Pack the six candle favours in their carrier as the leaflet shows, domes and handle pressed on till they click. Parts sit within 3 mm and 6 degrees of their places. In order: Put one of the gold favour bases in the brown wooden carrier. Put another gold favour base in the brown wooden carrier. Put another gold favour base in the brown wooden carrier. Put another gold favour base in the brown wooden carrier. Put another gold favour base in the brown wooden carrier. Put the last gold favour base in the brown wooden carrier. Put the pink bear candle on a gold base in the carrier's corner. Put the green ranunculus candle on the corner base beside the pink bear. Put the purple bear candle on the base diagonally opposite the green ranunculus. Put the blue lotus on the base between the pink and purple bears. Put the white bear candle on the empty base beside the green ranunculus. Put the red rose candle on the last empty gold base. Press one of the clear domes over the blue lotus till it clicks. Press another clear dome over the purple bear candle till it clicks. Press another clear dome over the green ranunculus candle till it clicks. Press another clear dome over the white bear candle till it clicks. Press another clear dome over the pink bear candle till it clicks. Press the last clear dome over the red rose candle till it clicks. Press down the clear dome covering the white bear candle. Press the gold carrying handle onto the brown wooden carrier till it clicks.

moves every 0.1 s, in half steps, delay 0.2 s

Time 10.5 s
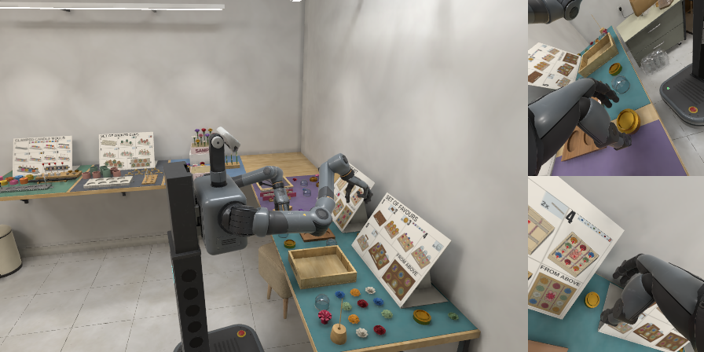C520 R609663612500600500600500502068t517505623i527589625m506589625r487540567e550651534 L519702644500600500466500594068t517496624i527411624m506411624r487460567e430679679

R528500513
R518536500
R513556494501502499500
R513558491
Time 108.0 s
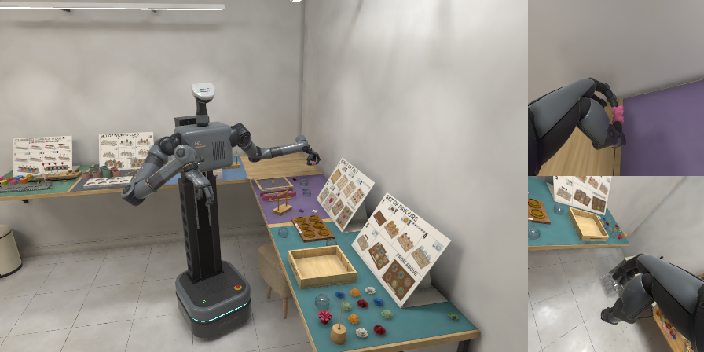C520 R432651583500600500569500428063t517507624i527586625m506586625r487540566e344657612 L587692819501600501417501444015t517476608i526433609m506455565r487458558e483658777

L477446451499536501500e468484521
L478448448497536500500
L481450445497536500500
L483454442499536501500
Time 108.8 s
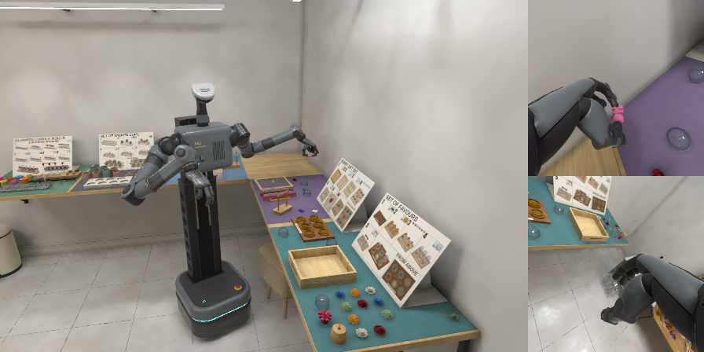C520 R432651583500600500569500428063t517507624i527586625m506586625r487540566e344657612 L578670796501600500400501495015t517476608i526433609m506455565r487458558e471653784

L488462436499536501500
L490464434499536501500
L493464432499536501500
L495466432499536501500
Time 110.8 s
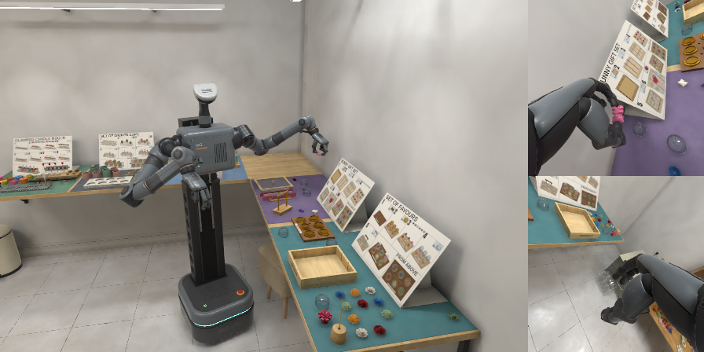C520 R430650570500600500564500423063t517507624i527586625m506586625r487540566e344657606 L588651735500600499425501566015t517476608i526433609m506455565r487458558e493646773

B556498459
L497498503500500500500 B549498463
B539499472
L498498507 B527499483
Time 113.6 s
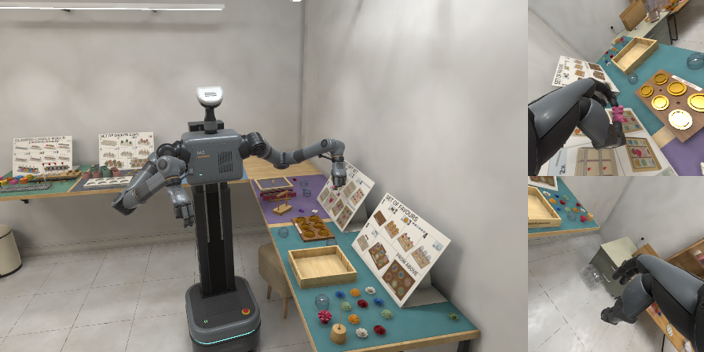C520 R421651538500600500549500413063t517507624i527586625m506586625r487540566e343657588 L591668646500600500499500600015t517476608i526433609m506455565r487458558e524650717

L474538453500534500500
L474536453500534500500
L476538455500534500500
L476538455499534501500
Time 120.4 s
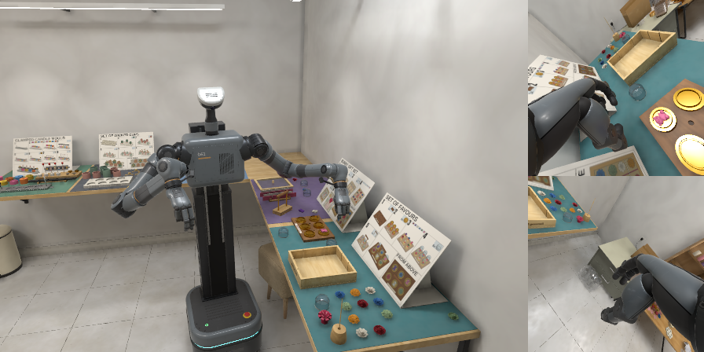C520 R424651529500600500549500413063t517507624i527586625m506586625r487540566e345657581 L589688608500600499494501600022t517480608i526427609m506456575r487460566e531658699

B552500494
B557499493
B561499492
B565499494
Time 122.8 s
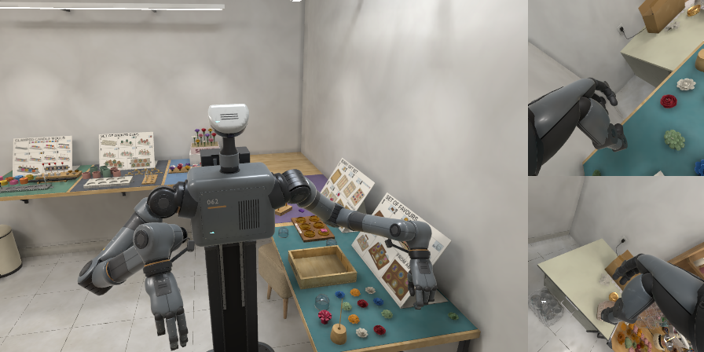C520 R446651400500600500540500408063t517507624i527586625m506586625r487540566e373657459 L618689463500600500504500600022t517480608i526427609m506456575r487460566e570658557

hold
hold
hold
hold
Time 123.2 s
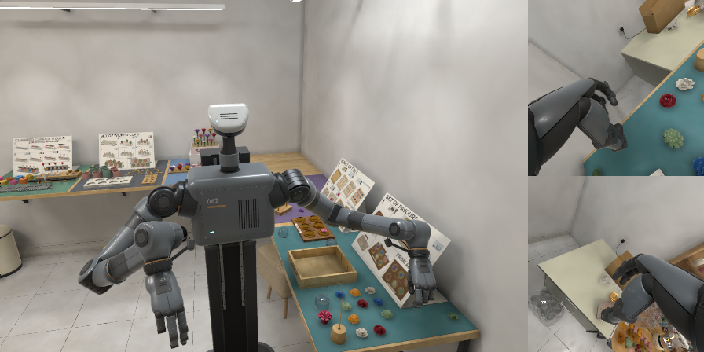C520 R446651401500600500540500408063t517507624i527586625m506586625r487540566e373657459 L618688463500600500504500600022t517480608i526427609m506456575r487460566e570658557

hold
L502500496500494500500t500502500i500498500
L503500492500486500500
L508500488500476500500
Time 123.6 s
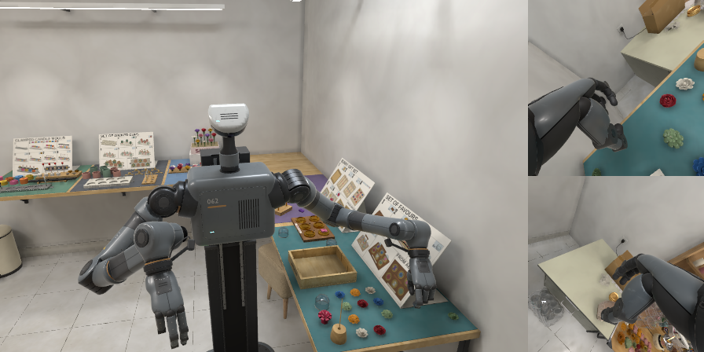C520 R446651401500600500540500408063t517507624i527586625m506586625r487540566e373657459 L619688464500600500504500600022t517480608i526427609m506456575r487460566e570658557

L511502488500470500500
L515502490501466499500
L518502490500464500500
L519504491499464499500
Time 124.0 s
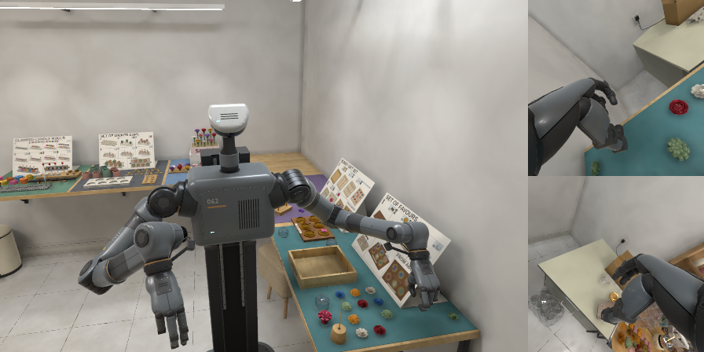C520 R446651401500600500540500408063t517507624i527586625m506586625r487540566e373657459 L620689461500600500485500599025t517482608i527425609m506456575r487460566e569659556

L519506494500464497500
L519506497500464500500
L520504498500464500500
L521504500501464499500
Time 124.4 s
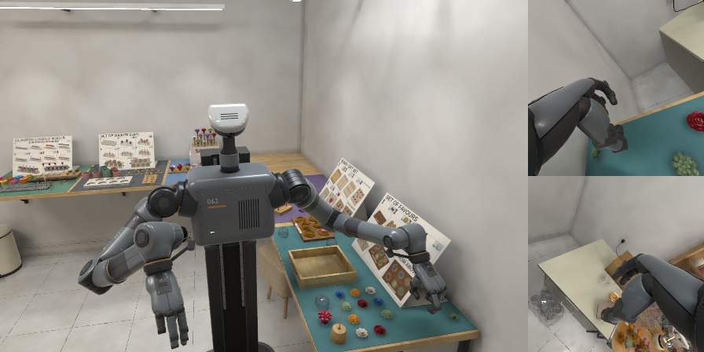C520 R446651401500600500540500408063t517507624i527586625m506586625r487540566e373657459 L625690459500600500458500591025t517482608i527425609m506456575r487460566e568662554

L521506500501464499500
L521508503500464500500
L521506503499464499500
L520506504500462500500
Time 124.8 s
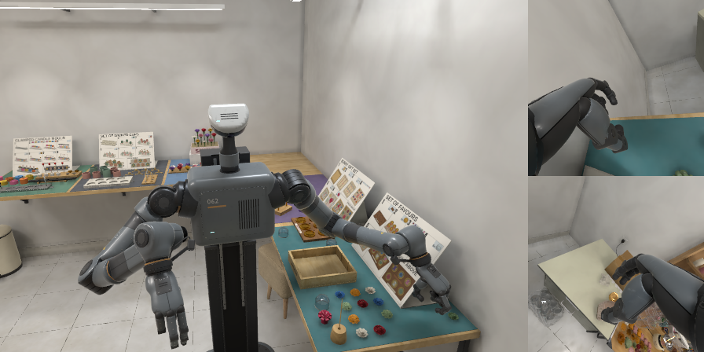C520 R446651401500600500540500408063t517507624i527586625m506586625r487540566e373657459 L629691459500600500435500576025t517482608i527425609m506456575r487460566e566665551

L520506504500462500500
L520508504501464499500
L518506505501464499500
L519506507500464500500
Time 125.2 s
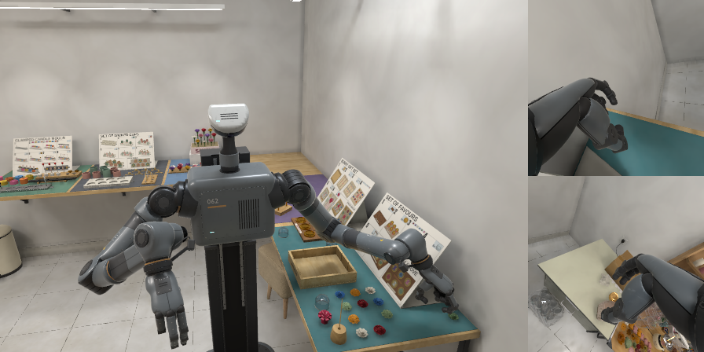C520 R446651401500600500540500408063t517507624i527586625m506586625r487540566e373657459 L634692460500600500416500555025t517482608i527425609m506456575r487460566e565669546

L519506507500464500500
L519508507501464499500
L518508508501464499500
L517508507500464500500
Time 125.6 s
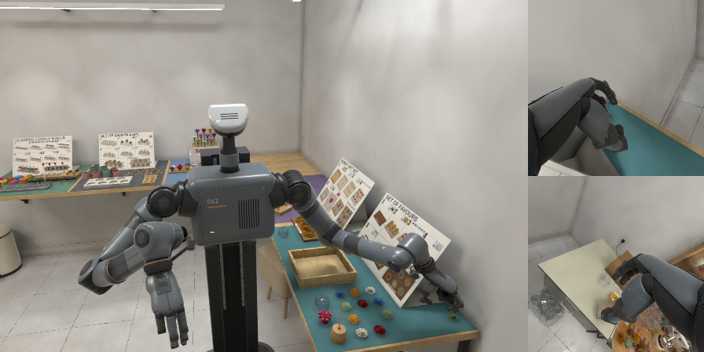C520 R446651401500600500540500408063t517507624i527586625m506586625r487540566e373657459 L638693461500600500405500530025t517482608i527425609m506456575r487460566e564671540

L518508508500464500500
L518508508501464499500
L516508509501464499500
L516508509500464500500
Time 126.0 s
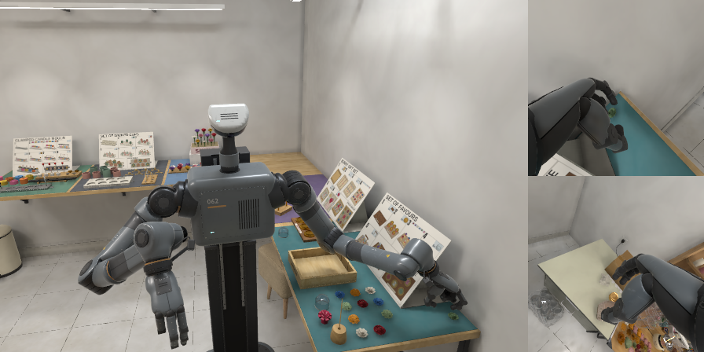C520 R446651401500600500540500408063t517507624i527586625m506586625r487540566e373657459 L643695463500600500400500502025t517482608i527425609m506456575r487460566e564673533

L516508509500464500500
L516510512501464499500
L516510512501464499500
L515508511500464500500
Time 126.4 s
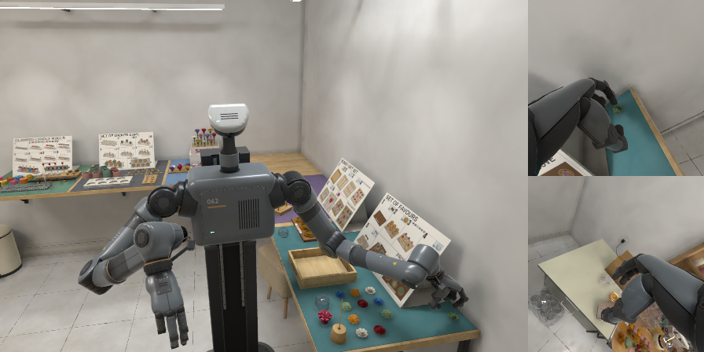C520 R446651401500600500540500408063t517507624i527586625m506586625r487540566e373657459 L646697465500600500403500475025t517482608i527425609m506456575r487460566e565673526

L513508512500462500500
L512510513500462500500
L512512513500464500500e511492474
L512512513501464499500
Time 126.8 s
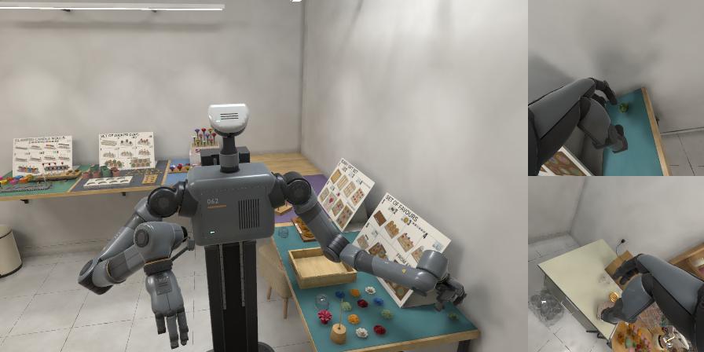C520 R446651401500600500540500408063t517507624i527586625m506586625r487540566e373657459 L650699468500600500414500449025t517482608i527425609m506456575r487460566e566673519

L510510515503464500500
L508512515501464501500
L506512516500464500500
L505514517500464500500
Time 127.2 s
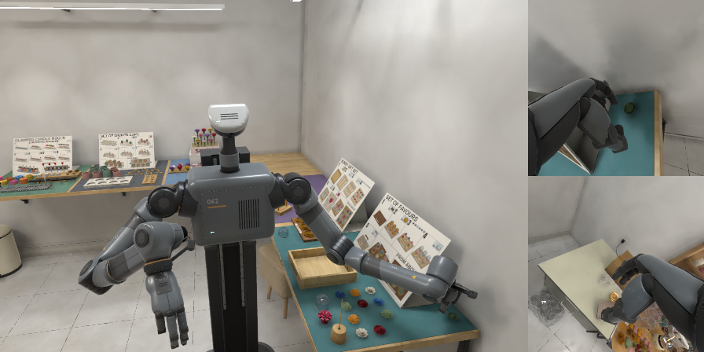C520 R446651401500600500540500408063t517507624i527586625m506586625r487540566e373657459 L652701471500600500431500427025t517482608i527425609m506456575r487460566e568671513

L503512516500464500500
L501512516500466500500
L499512514501470499500
L499508511501476499500
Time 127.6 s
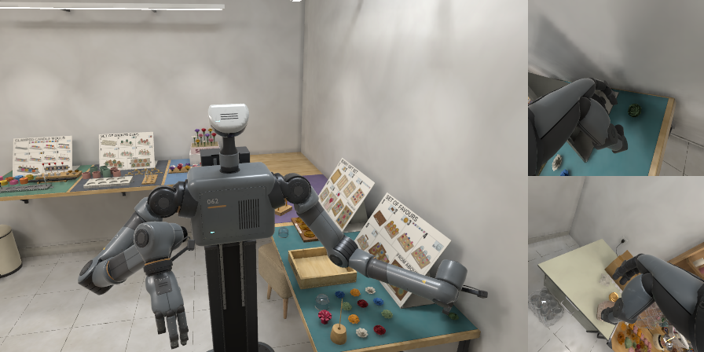C520 R446651401500600500540500408063t517507624i527586625m506586625r487540566e373657459 L654704474500600500454500411025t517482608i527425609m506456575r487460566e570669506

L497506508500482500500
hold
hold
hold
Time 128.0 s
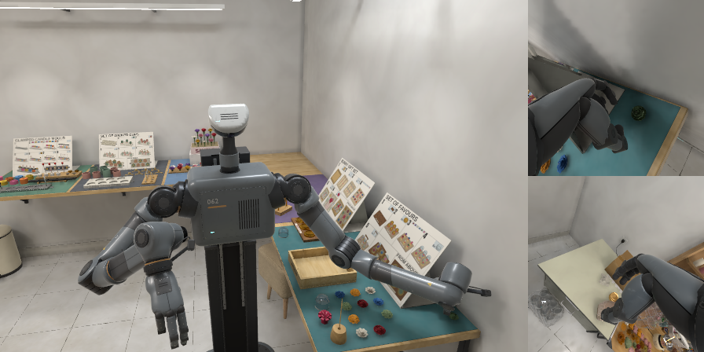C520 R446651401500600500540500408063t517507624i527586625m506586625r487540566e373657459 L653706477500600500469500405025t517482608i527425609m506456575r487460566e570667503

L513496496501500501500
L526494493
L532498490
L527506492
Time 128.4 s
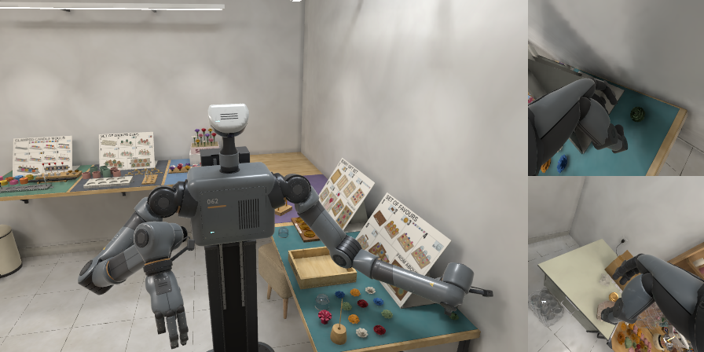C520 R446651401500600500540500408063t517507624i527586625m506586625r487540566e373657459 L655705476500600500470500405025t517482608i527425609m506456575r487460566e571666502

L517504495
hold
hold
hold
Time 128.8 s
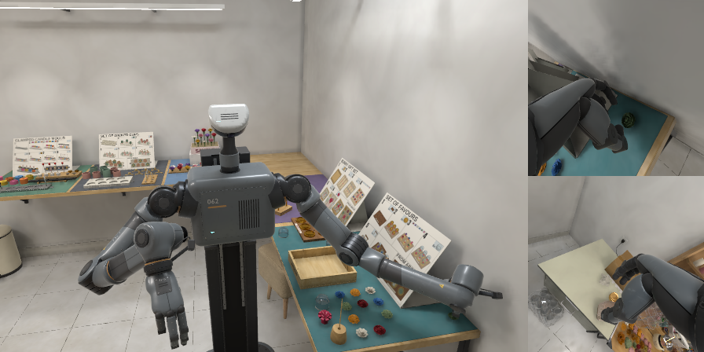C520 R447651401500600500540500408063t517507624i527586625m506586625r487540566e373657459 L660706475499600501470500405025t517482608i527425609m506456575r487460566e575661498

L499506499503498497500
L499514499506498498500
L500524500504500499500
L500532500
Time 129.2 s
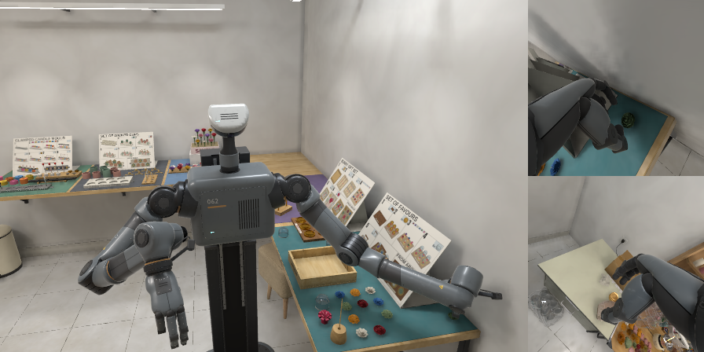C520 R446651401500600500540500408063t517507624i527586625m506586625r487540566e373657459 L660707475501600502470502405025t517482608i527425609m506456575r487460566e575661498

L500536500
L500532500
L500518500
hold
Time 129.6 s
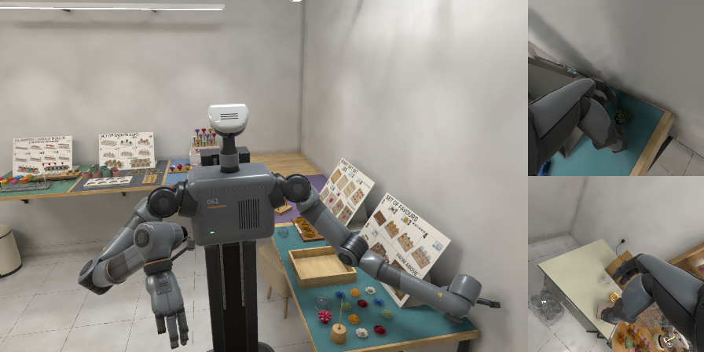C520 R446651401500600500540500408063t517507624i527586625m506586625r487540566e373657459 L660714475501600503470503405025t517482608i527425609m506456575r487460566e575661496

hold
L499500501
L500506500
L500510500
L500510500
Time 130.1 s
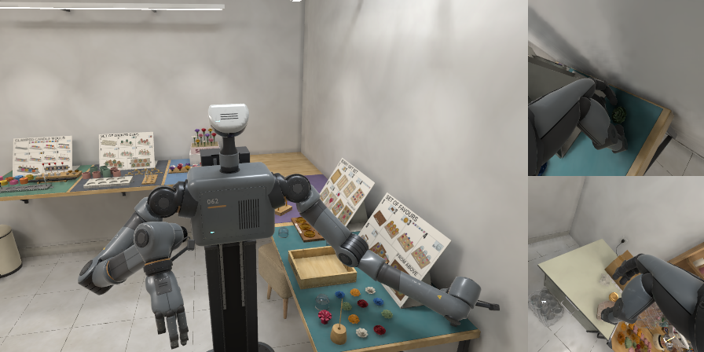C520 R446651401500600500540500408063t517507624i527586625m506586625r487540566e373657459 L660715475501600503470503405025t517482608i527425609m506456575r487460566e575661496

L500500500
Lt501501501
hold
Lt500501500
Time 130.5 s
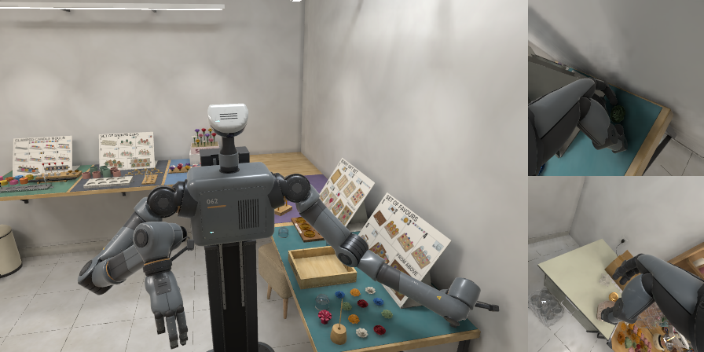C520 R446651401500600500540500408063t517507624i527586625m506586625r487540566e373657459 L660716475501600503470503405025t517482607i527425609m506456575r487460566e575661496

hold
hold
L500500497
L502502496t500497500i500503500
Lt500492500i499508500
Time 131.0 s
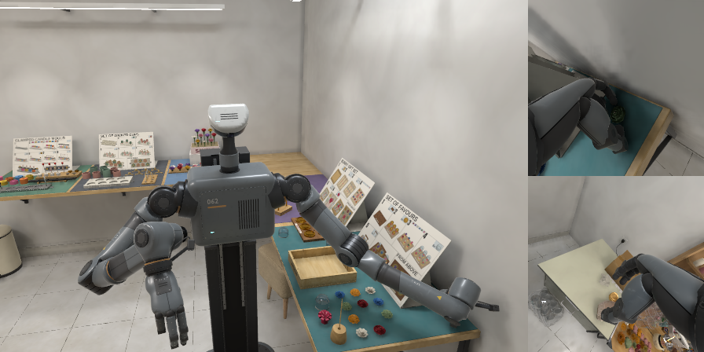C520 R446651401500600500540500408063t517507624i527586625m506586625r487540566e373657459 L660716475501600503470503405026t517483607i527425609m506456575r487460566e575661496

Lt500488500i499512500
Li499511500
Lt500499500i500500499
Lt501503499i500501498m500500498r500500499
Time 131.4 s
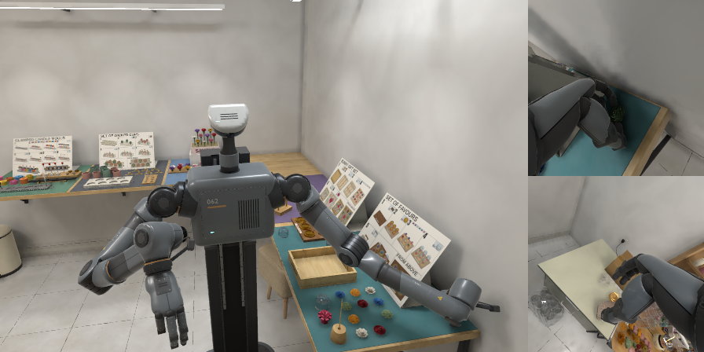C520 R446651401500600500540500408063t517507624i527586625m506586625r487540566e373657459 L660716474501600503470503405016t517477607i526432609m506456575r487460566e575660495

Lm500500497r500500497
Lt501500500i499504499
Lt501498500m500500497r500500497
Lt501498500m500500497r500499498
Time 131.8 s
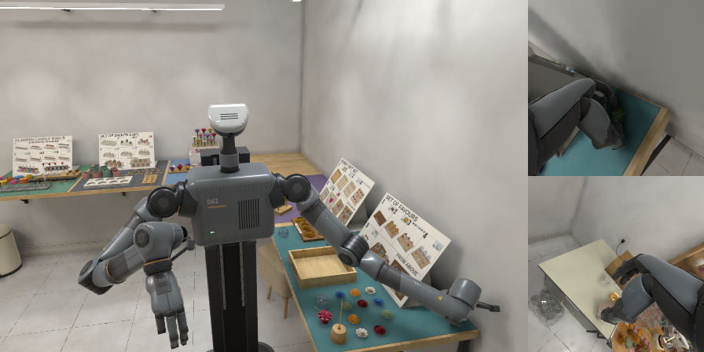C520 R446651401500600500540500408063t517507624i527586625m506586625r487540566e373657459 L660716474501600503470503405018t517478607i526432609m506456573r487460565e575660495

hold
hold
L501496501497500500500r500500499
L501490501493502501500
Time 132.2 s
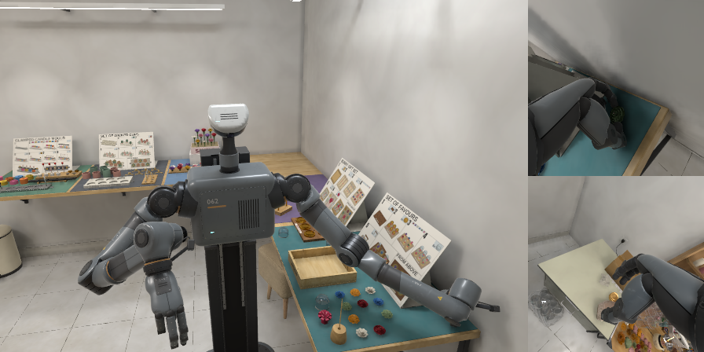C520 R446651401500600500540500408063t517507624i527586625m506586625r487540566e373657459 L660716474501600503470503405016t517477607i526433609m506456570r487459562e575660495

L499484499496506501500
L496478493499510501500
L495474488500516500500
L494472487500520500500
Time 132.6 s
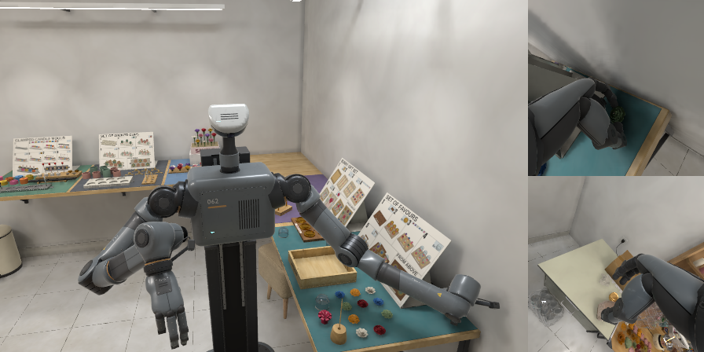C520 R447651401500600500540500408063t517507624i527586625m506586625r487540566e373657459 L660715474500600500468500405016t518477607i526433609m506456569r487459561e574662497

L490466485500522500500
L485460486500526500500
L479458489500530500500
L472456490500532500500
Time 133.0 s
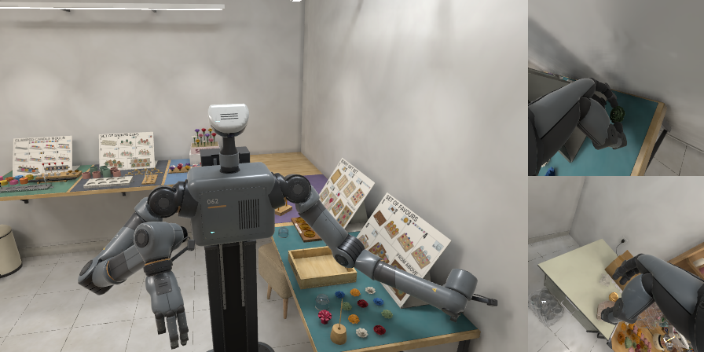C520 R447651401500600500540500408063t517507624i527586625m506586625r487540566e373657459 L658708471500600500455500411016t518477607i526433609m506456569r487459561e572665500

L467454490500534500500
L464454492501534501500
L458458495501536501500
L456458496500536500500
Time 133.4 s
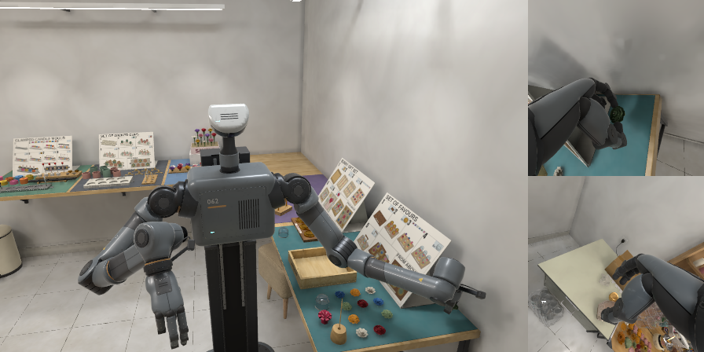C520 R446651401500600500540500408063t517507624i527586625m506586625r487540566e373657459 L652698469501600500435500424016t518477608i526433609m506456569r487459561e568670508

L453462499500536500500
L452464500500536503500e485512546
L450468501500536503500e486510547
L449470506500536500500
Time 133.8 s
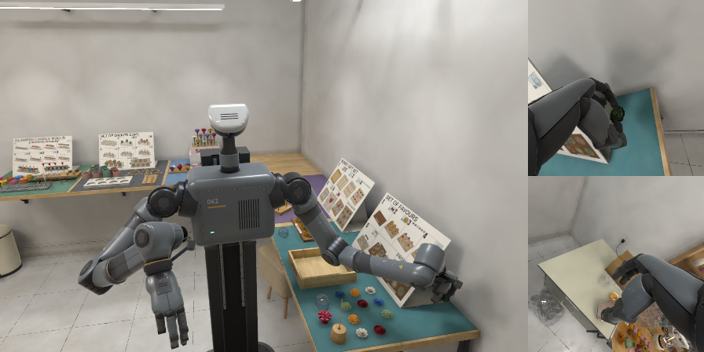C520 R446651401500600500540500408063t517507624i527586625m506586625r487540566e373657459 L642689468501600500417501445016t518477608i526433609m506456569r487459561e564674516

L447474507500536500500
L446476511501536501500
L445480514501536501500t499499499
L445486517500536503500
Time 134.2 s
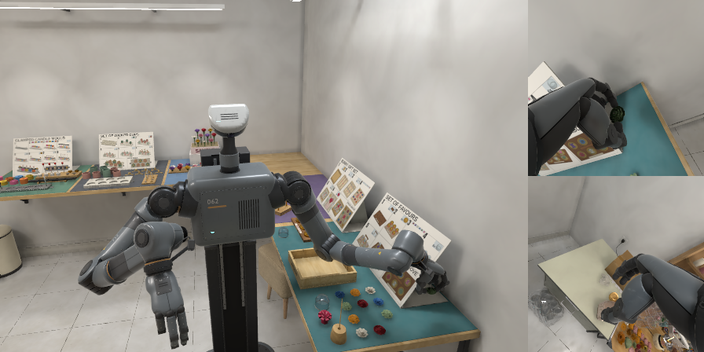C520 R447651401500600500540500408063t517507624i527586625m506586625r487540566e373657459 L631683469501600500405501470016t518477607i526433609m506456569r487459561e560677527

L448496520499534501500
L451504523500532500500e464498564
L460512525501530501500
L469520525501528501500
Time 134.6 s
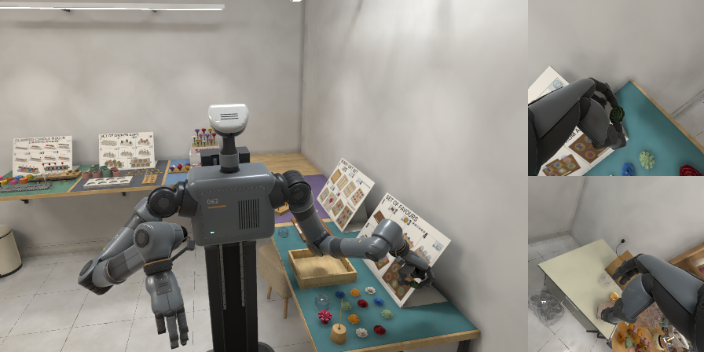C520 R446651401500600500540500408063t517507624i527586625m506586625r487540566e373657459 L619680472501600500400501497016t517477607i526433609m506456569r487459561e553678538

L480524523499524501500
L488524519499522501500
L493522517500518500500
L496518514500512500500
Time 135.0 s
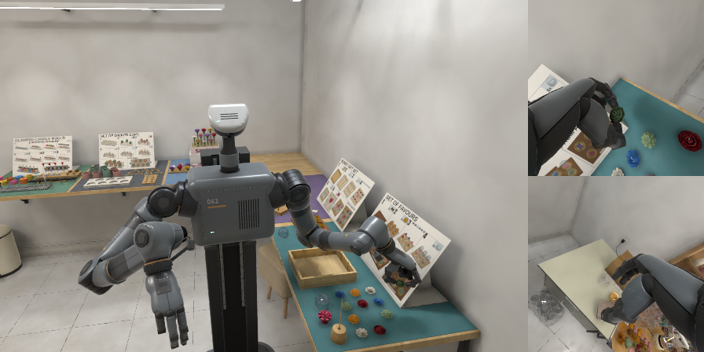C520 R446651401500600500540500408063t517507624i527586625m506586625r487540566e373657459 L612684477500600500402500518016t516477607i526433609m506456569r487459561e545676551

L501514510500508500500
L501510507500506500500
L500506503500504500500
hold
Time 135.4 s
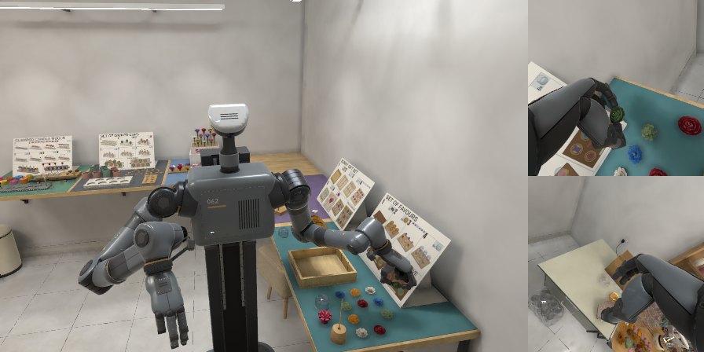C520 R446651401500600500540500408063t517507624i527586625m506586625r487540566e373657459 L611688480501600500404500528016t516477607i526433609m506456569r487459561e540674557

hold
hold
R500490500e500492500 L500490500e503490503
R500476500e500476500 L500476500e503474503
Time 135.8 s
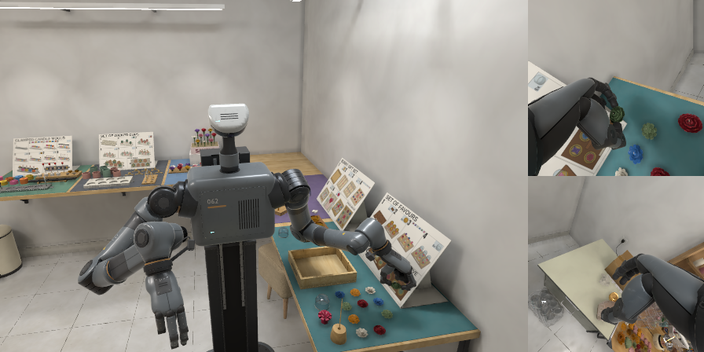C520 R446651401500600500540500408063t517507624i527586625m506586625r487540566e373657459 L611689481501600500405500530016t516477607i526433609m506456569r487459561e540674558

R500460500e500462500 L501462501e501462501
R500450500e502456496 L501450501e504458499
R500448500e503456495 L500448500e504458499
R500454500e500458497 L499454499e501460499
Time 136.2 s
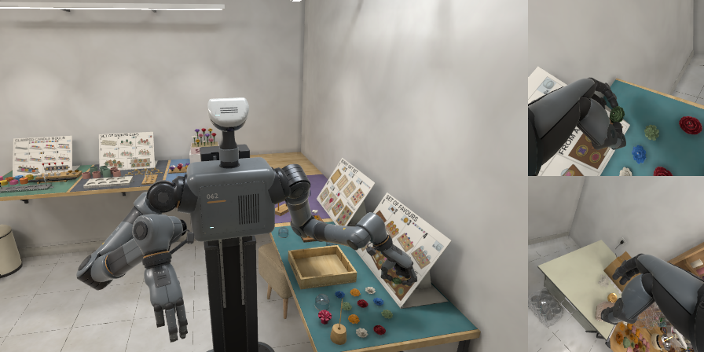C520 R446644401500600500540500408063t517507624i527586625m506586625r487540566e373652459 L611682481500600500405500530016t516477607i526433609m506456569r487459561e540669558

R500460500e500458500 L499458499e500460500
R500460500e499460501 L500458500e500460500
R500460500e499460501 L500460500e500460500
R500466500e498462504 L500466500e497460503
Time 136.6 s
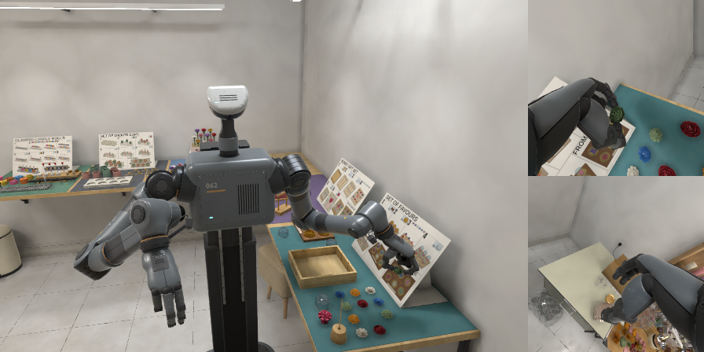C520 R447634401500600500540500408063t517507624i527586625m506586625r487540566e374643458 L611672481501600500405500530016t516477607i526433609m506456569r487459561e541660558

R500480500e498470510 L500480500e494464502
hold
hold
hold
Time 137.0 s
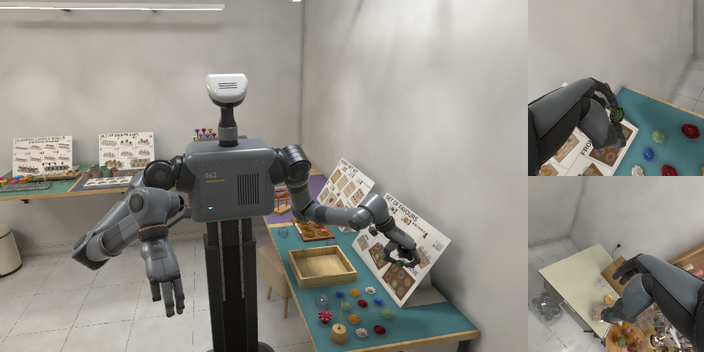C520 R447628401500600500540500408063t517507624i527586625m506586625r487540566e373635459 L611666481501600500405500530016t516477607i526433609m506456569r487459561e540652558

hold
hold
B498500500
B490500500
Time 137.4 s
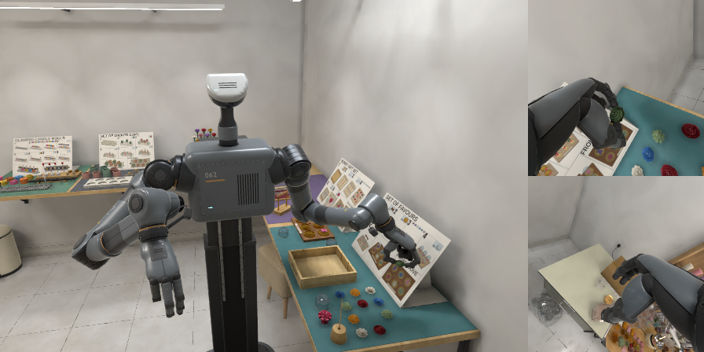C520 R447629401500600500540500408063t517507624i527586625m506586625r487540566e373634459 L611666481501600500405500530016t516477607i526433609m506456569r487459561e540651558

B478500500
B465500500
B455500501
B446500501
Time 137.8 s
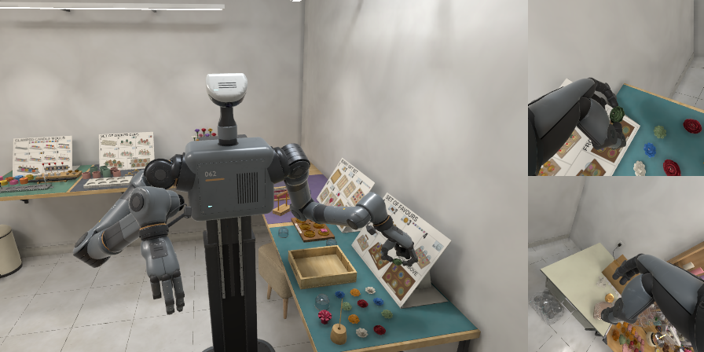C520 R445629406500600501540501408063t517507624i527586625m506586625r487540566e372634463 L609667485500600501405500530016t516477607i526433609m506456569r487459561e539651562

R498496507 B440500501
B437500501
B436500501
B438500501
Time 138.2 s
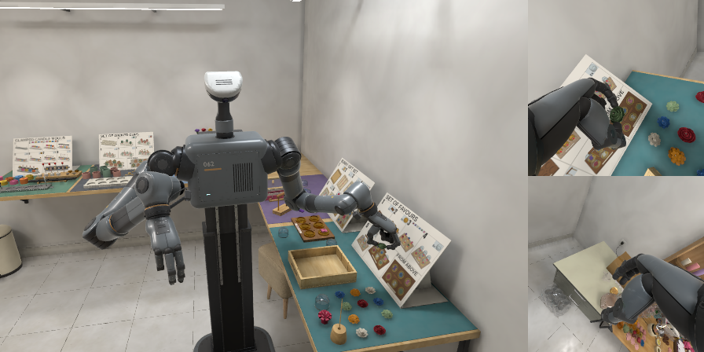C520 R440628431500600500540500408063t517507624i527586625m506586625r487540566e368634485 L604666511501600500405500530016t516477607i526433609m506456569r487459561e534651585

B442500500
B449500500
B458500500
B469500500
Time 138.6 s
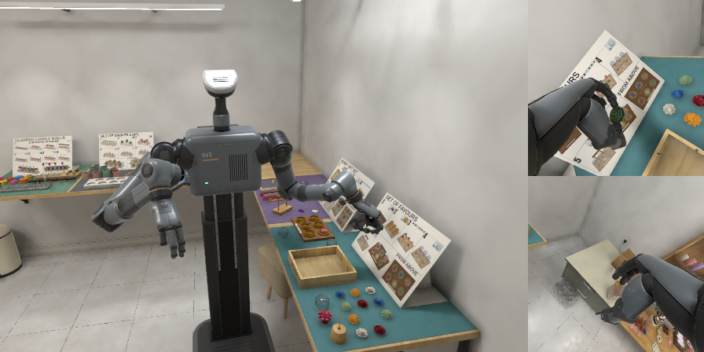C520 R434628457500600500540500409063t517507624i527586625m506586625r487540566e362634512 L598666537501600500405501530016t516477607i526433609m506456569r487459561e528651611

Lt501500500 B481500500
B491500501
B493500509
B486500522
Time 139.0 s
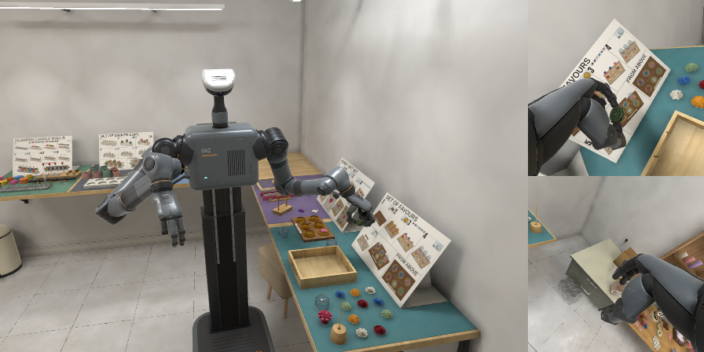C520 R432628469500600500541500409063t517507624i527586625m506586625r487540566e359634526 L596666549501600500405501530016t517477607i526433609m506456569r487459561e525651625

R501498501 L501498504 B475499537
B466498550
R501492516 B459498560
L500500508 B453497567
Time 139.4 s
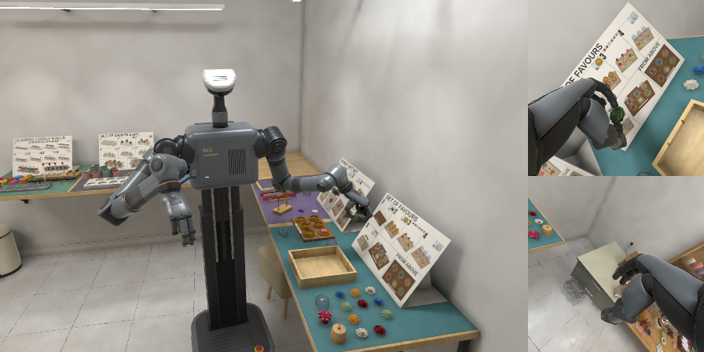C520 R440629473500600501548501412063t517507624i527586625m506586625r487540566e361634526 L597666566500600501402500522017t517478607i526433609m506456569r487459561e522651635

R500502500 L499500501 B450497571
B450496573
R499500499 B451496570
B454497565
